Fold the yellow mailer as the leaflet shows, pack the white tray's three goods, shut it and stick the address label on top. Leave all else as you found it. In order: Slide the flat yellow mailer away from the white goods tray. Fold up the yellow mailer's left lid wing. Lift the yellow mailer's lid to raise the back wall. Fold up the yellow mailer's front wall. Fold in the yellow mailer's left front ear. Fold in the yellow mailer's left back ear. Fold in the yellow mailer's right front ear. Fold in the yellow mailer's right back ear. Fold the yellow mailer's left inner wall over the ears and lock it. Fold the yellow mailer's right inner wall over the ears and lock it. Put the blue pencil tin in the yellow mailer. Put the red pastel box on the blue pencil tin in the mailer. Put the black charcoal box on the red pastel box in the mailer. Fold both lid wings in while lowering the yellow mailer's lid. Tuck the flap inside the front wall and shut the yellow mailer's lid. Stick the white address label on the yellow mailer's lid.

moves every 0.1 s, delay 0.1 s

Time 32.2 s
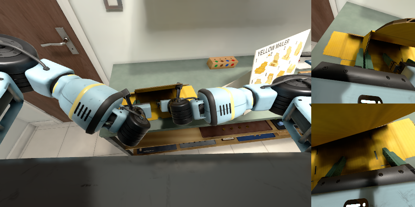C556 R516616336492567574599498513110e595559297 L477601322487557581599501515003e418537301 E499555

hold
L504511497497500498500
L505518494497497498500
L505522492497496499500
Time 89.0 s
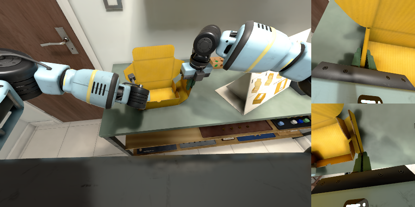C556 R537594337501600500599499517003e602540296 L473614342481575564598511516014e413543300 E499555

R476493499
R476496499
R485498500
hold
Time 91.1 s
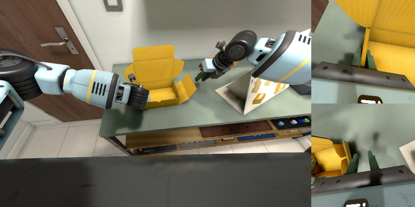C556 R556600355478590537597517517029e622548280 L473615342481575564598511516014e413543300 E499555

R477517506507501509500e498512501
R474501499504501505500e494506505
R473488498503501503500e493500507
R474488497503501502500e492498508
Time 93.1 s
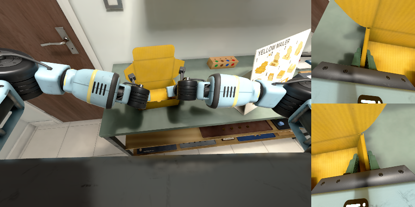C556 R524613352495572569598489518030e600560295 L473614342481575564598511516014e413543300 E499555

R506509502499501498497
hold
hold
hold
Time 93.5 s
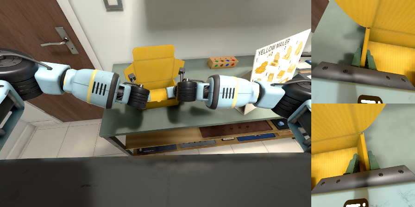C556 R524613352495572570598489518029e600560295 L473614342481575564598511516014e413543300 E499555

R505508502498501498490
R506508502498501498490
R506509503499501498490
R505509502499501497490
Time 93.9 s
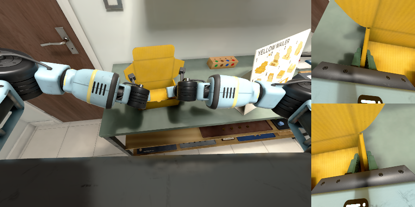C556 R525613352494572569598491518022e601560295 L473614342481575564598511516014e413543300 E499555

R504509502499501497490
R504509502499500497490
hold
hold
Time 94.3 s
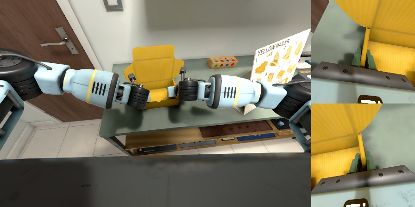C556 R525613352494572569598491518017e601560294 L473614342481575564598511516014e413543300 E499555

hold
hold
R501512502499500496490
R501515502e493501503
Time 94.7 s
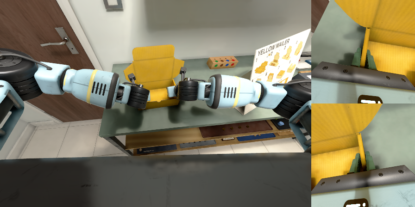C556 R525613353494572569598491517014e601560294 L473614342481575564598511516014e413543300 E499555

R500518502499500496495
R499521501
R499523501
R498524501
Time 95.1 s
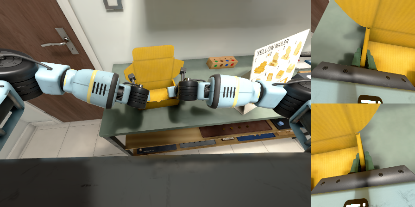C556 R526614353495573569598490518013e601560295 L472615342481575564598511516014e413544300 E499555

R498524501
hold
hold
hold
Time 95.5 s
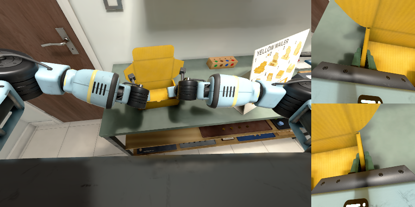C556 R526614353495573568598490518012e601560295 L472615342481575564598511516014e413544300 E499555

R498523502501501498528 L497516504504498505526
hold
hold
L498516504
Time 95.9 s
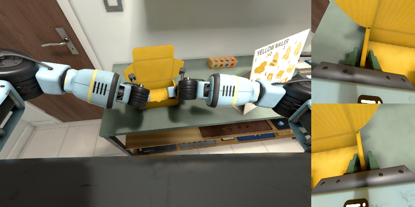C556 R526615353496575566598489518040e600559295 L472615342479574564598513516040e413543301 E499555

hold
hold
R498514503 L498510505505499502500
R498503503 L499500506
R498490498502501501500 L499488502502499500500
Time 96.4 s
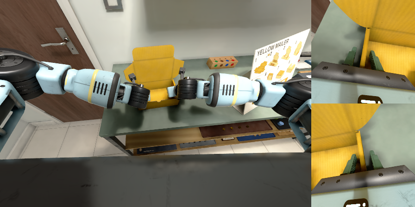C556 R526615352496576565598489519040e600559295 L472614342479574563598514516040e413543300 E499555

R500476489497502503500e507485499 L502476493498499496500e493484497
R503466478491502504500 L504468481494498493500
R505465471487501505500 L506466473490498491500
R506469466488501504500 L506470469490499492500
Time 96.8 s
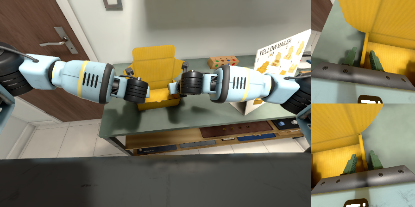C556 R526604345494581558598495518040e605552293 L473603336484580558598508517040e408536297 E499555

R507473460492501502500 L507474464493500495500e494485496
R506474455496497500500 L506476458496500497500e499483497
R505472454498491499500 L503474456
R501467460499484496500 L491471462499500500500
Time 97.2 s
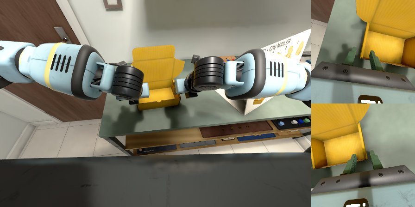C556 R529592327490586549598499521040e611545289 L476592320490586550599502517040e406529296 E499555

R496465471499476493500 L475468475498501500500
R491463481499469492500e504474496 L462463487498501500500
R490463485499467491500e502473497 L456462493498502500500e452481466
R491464487499467491500 L455462495498502500500
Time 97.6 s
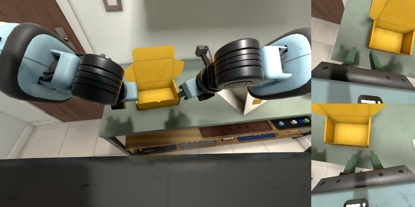C556 R527576316482588543583490555040e614534287 L464576310490587549599502515040e390521285 E499555

R491463488499467491500 L456461496498501500500
R491464488499467491500 L455462496498501500500
R491464488499467492500 L455462497498502500500
R491465488499468492500 L455462496498502500500
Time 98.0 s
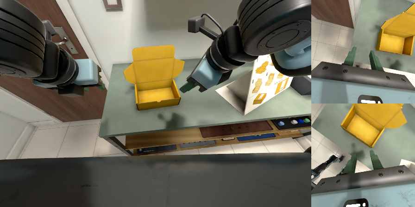C556 R523559310476592531545482588040e611526288 L445559307492588547599502512040e372519267 E499555

R492464488500467491500e485480505 L455462496498501500500e474500459
R493473490500474493500 L465471497498501500500
R497487495 L483486498
hold
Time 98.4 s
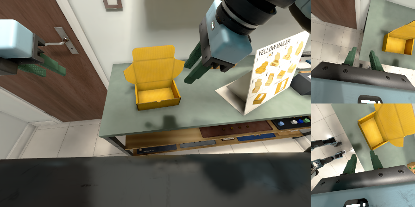C556 R520546306476595520504481598040e606520290 L429545306494589545600501510040e364520254 E499555

R501501502500500500500
R500501501 L501501501
hold
hold
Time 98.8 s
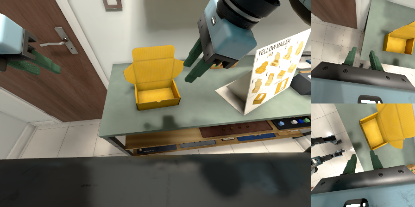C556 R520546306476595520504481598040e606520289 L429545306494589545599502510040e364519254 E499555

hold
hold
R500501500 B500498500
B500497500
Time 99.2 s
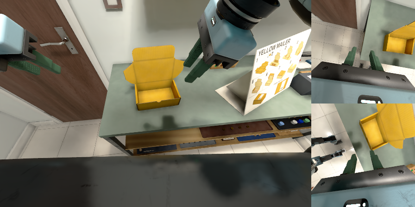C556 R520546306476595520504481598040e606520289 L429545306494589545599502510040e364519254 E499555

B500496501
B501494501
B501493501
B501492501
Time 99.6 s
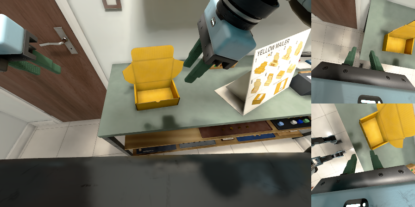C556 R520547306476595520504481598040e606520290 L429545306494589545599502510040e364520254 E499555

B500491501
B500489501
B501488501
B501487501
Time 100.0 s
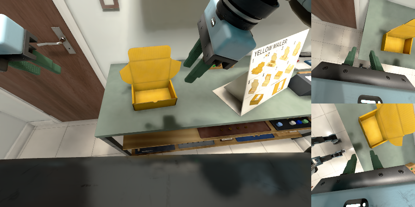C556 R520547306476595520504481598040e607520290 L429545306494589545599502510040e365520254 E499555

B501486501
B501485501
B501484502
B501483502
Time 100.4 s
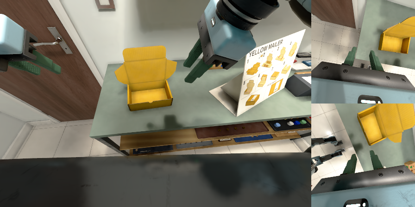C556 R520547306476595520504481598040e607520290 L429545306494589545599502510040e365519254 E499555

B502482502
B502480502
B502479502
B501478502
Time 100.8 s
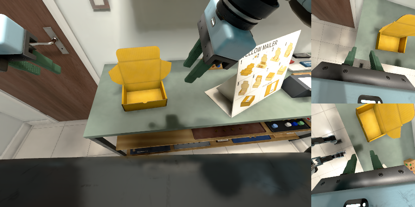C556 R520547306476595520504481598040e607520289 L429545306494589545599502510040e365519254 E499555

B501477502
B502476502
B502475503
B502474503
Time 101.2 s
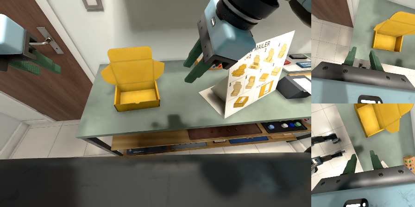C556 R520547306476595520504481598040e607520290 L429545306494589545599502510040e365520254 E499555

L500500500 B502473503
B502472502
B502471503
B502470503
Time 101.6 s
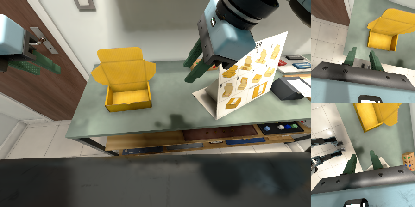C556 R520547306476595520504481598040e608520290 L429545306494589545599502510040e366520254 E499555

B502470503
B502469503
B503468503
B503467503
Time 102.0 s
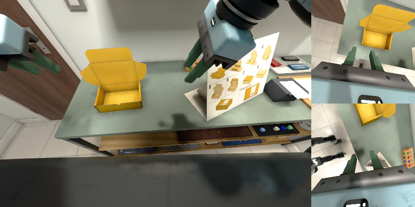C556 R520547306476595520504481598040e608520290 L429545306494589545599502510040e366520254 E499555

B503466504
B502466504
B502465503
B503464503
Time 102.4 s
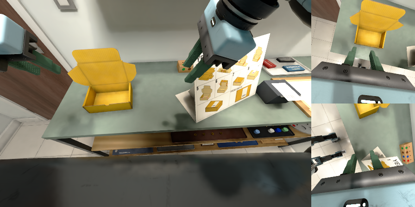C556 R520547306476595520504481598040e608520290 L429545306494589545599502510040e366520254 E499555

B503463504
B503463504
B503463504
B503462504
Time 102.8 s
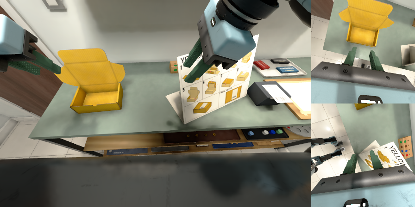C556 R520547306476595520504481598040e608520290 L429545306494589545599502510040e366520254 E499555

B503461504
B503461504
B503461504
B503460504
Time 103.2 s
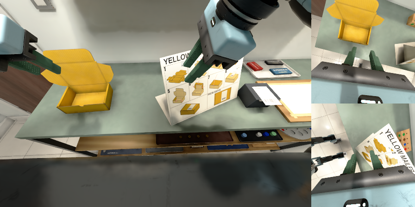C556 R520547306476595520504481598040e608520290 L429545306494589545599502510040e366520254 E499555

B502460504
B503459504
B503459504
B503459504
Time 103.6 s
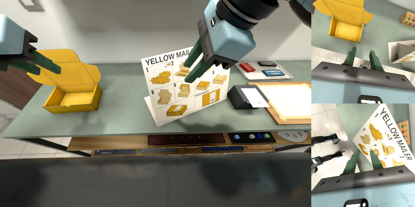C556 R520547306476595520504481598040e608520290 L429545306494589545599502510040e366520254 E499555

B503459504
B503459504
B503459504
B503458504
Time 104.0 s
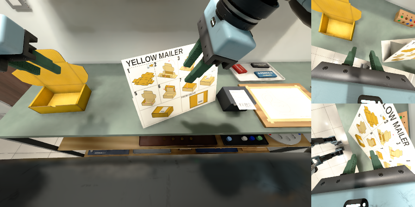C556 R520547306476595520504481598040e608520290 L429545306494589545599502510040e366520254 E499555

B503458504
B503458504
B503458504
B503458504
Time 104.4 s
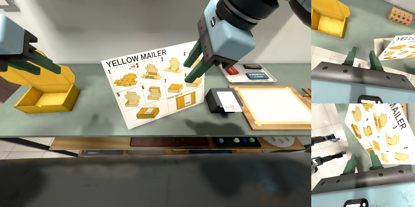C556 R520547306476595520504481598040e608520290 L429545306494589545599502510040e366520254 E499555

B503459504
B503459504
B503459504
B504459504
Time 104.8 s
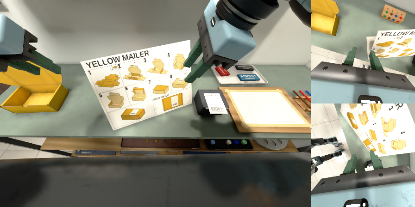C556 R520547306476595520504481598040e608520290 L429545306494589545599502510040e366520254 E499555

B504460504
B503460504
B503459505
B503460504
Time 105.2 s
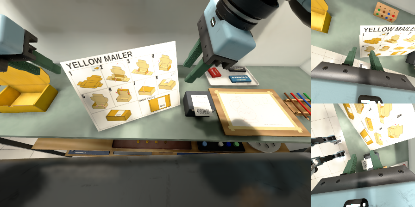C556 R520547306476595520504481598040e608520290 L429545306494589545599502510040e366520254 E499555

B503460504
B503461504
B503462504
B502462504
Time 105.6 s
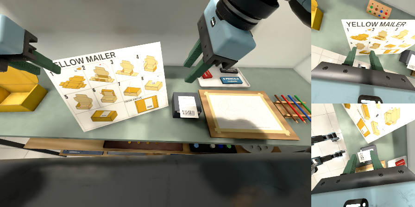C556 R520547306476595520504481598040e608520290 L429545306494589545599502510040e366520254 E499555

B502462504
B503463504
B503464503
B503464503
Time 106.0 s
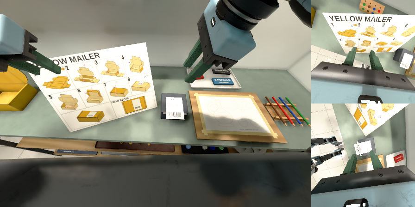C556 R520547306476595520504481598040e608520290 L429545306494589545599502510040e366520254 E499555

B503465503
B502466504
B502466504
B502467503
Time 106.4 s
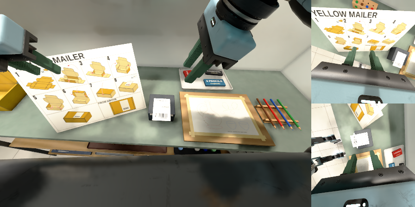C556 R520547306476595520504481598040e608520290 L429545306494589545599502510040e366520254 E499555

B503468503
B503469503
B502469503
B502470503
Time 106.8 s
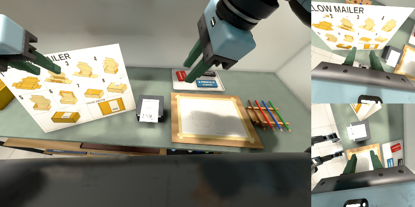C556 R520547306476595520504481598040e608520289 L429545306494589545599502510040e365520254 E499555

B502471503
B502472503
B502474503
B502475503
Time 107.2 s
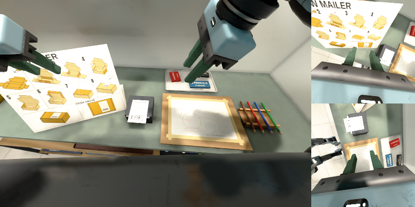C556 R520547306476595520504481598040e607520290 L429545306494589545599502510040e365520254 E499555

B502475502
B502476502
B502477502
B501478502
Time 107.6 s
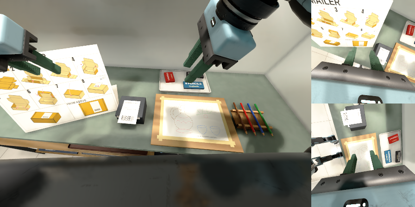C556 R520547306476595520504481598040e607520290 L429545306494589545599502510040e365520254 E499555

B501479502
B501480502
B502481502
B502483502
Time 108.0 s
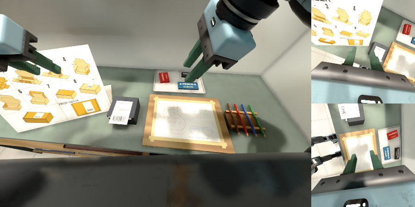C556 R520547306476595520504481598040e607520290 L429545306494589545599502510040e365520254 E499555

B501484502
B501485502
B501486501
B501487501
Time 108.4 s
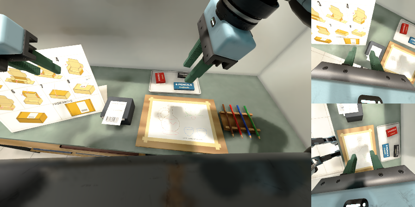C556 R520547306476595520504481598040e607520290 L429545306494589545599502510040e365520254 E499555

B501488501
B501490501
B500491501
B500492501
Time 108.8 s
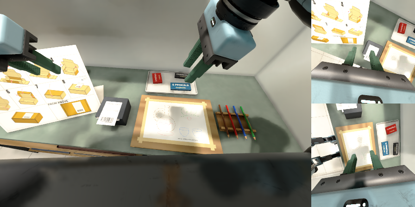C556 R520547306476595520504481598040e606520289 L429545306494589545599502510040e364520254 E499555

B500493501
B501495500
B501496500
B500497500
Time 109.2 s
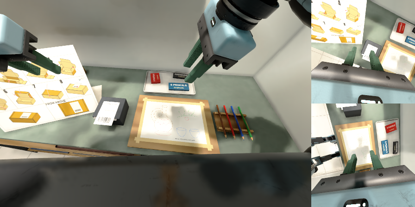C556 R520547306476595520504481598040e606520290 L429545306494589545599502510040e364520254 E499555

hold
hold
hold
hold
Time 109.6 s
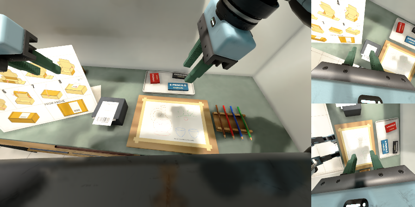C556 R520547306476595520504481598040e606520290 L429545306494589545599502510040e364520254 E499555

hold
hold
hold
hold
R503518516498500500529
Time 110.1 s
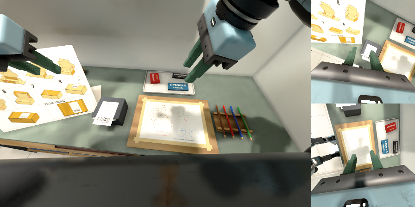C556 R520547306476595520504481598040e606520289 L429545306494589545599502510040e364520254 E499555

R507537531497500500500
R509545538496500500500
R509544538496501500500
R508542538496501500500e500522503
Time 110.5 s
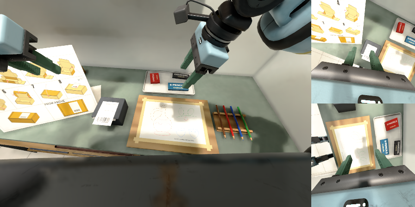C556 R523564320476596514504487599069e607532291 L429545306494589545599502510040e364520254 E499555

R508540540496500500500
R509537542496500500500
R510536545496500500500
R510532547497500500500
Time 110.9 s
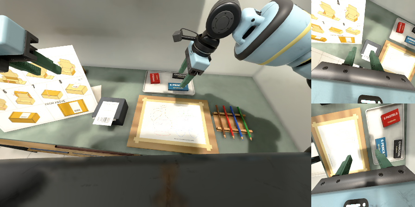C556 R527581339476597507504494600069e604541294 L429546306494589545599502510040e364520254 E499555

R510530548497501500500
R510528549497501500500e475509513
R510526546497500500500e472507513
R506516529498500500500
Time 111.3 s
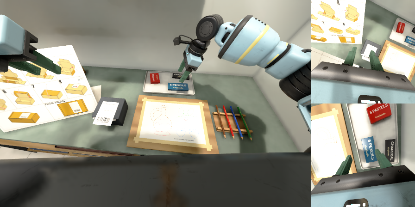C556 R532593359476597501504500600069e594546299 L429545306494589545599502510040e364520254 E499555

R502505510
hold
hold
hold
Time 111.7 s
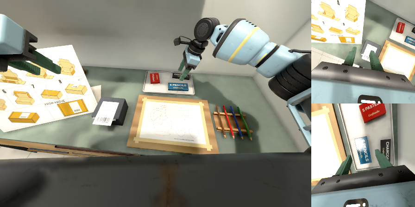C556 R532594361476597501504500600069e592547300 L429545306494589545599502510040e364520254 E499555

hold
R499499501
hold
R499499500
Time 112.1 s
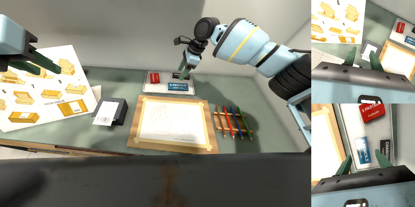C556 R532594361476597501505500600069e592546300 L429545306494589545599502510040e364520254 E499555

hold
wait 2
R502515499500500500497
R503531498
R504538498
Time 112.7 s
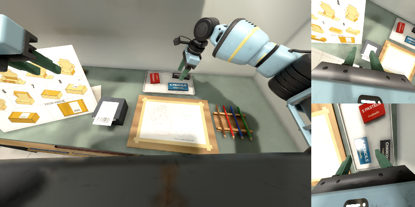C556 R533598361476597501504500600066e593550299 L429545306494589545599502510040e364520254 E499555

R503534499
R502529499
R501524499e500508499
R500518500
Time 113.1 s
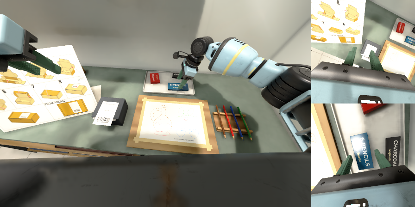C556 R534612360476597501504500600066e593556298 L429545306494589545599502510040e364520254 E499555

R500513501
R500507500
hold
hold
